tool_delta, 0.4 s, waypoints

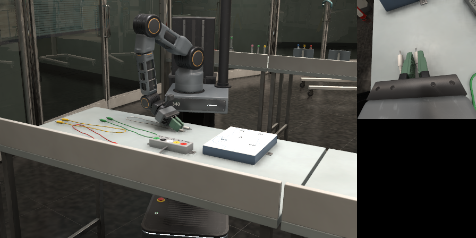R 7 575 1783, 70 49 -51, -59 0 -81, 11. Base. Camera 598, 0 29 96, 100 -1 0

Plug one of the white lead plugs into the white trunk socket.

R584575479514457488489 B500500500
